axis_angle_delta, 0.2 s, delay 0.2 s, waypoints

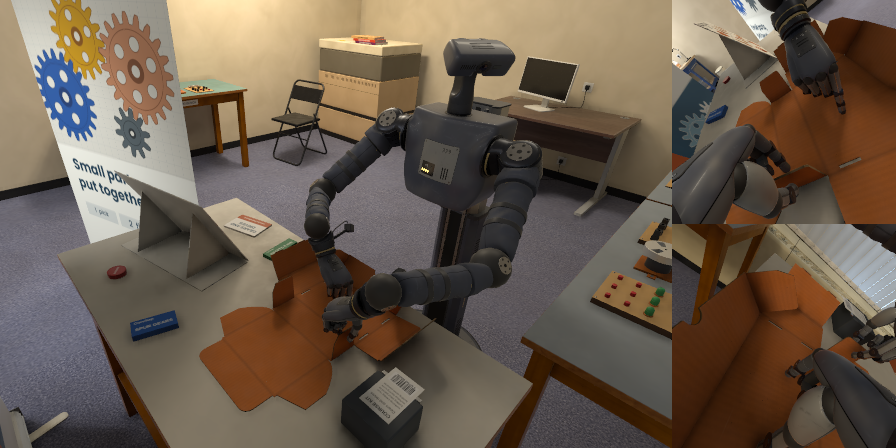R 510 1 815, 1 0 -100, 12 99 0, 60, tips 15 -5 125, 14 95 126, 7 45 63, -10 43 56, -22 42 51. L 632 145 868, -3 0 -100, -15 99 0, 7, tips 15 -30 124, 15 -61 125, 7 -43 74, -9 -40 66, -21 -39 60. Base. Camera 1130 635 1559, -60 -64 -49, -74 67 3

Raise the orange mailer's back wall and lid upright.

right position: -0.1 -0.3 -1.2; rotation: -0.77 0.64 -0.03 1.1; gripper: 4.5; thumb: 0.0 1.3 0.2; index: 0.1 -0.9 0.2; middle: 0.0 0.0 0.0; ring: -0.1 0.0 0.0; little: 0.0 -0.1 0.1
left position: -0.1 -0.2 0.0; rotation: 0.08 -1.00 0.00 2.0; gripper: 0.0; thumb: 0.0 -0.5 0.0; index: 0.1 0.7 0.0; middle: 0.0 0.0 0.0; ring: 0.0 0.0 -0.1; little: 0.0 0.0 0.0
base: 0.0 0.0 0.0
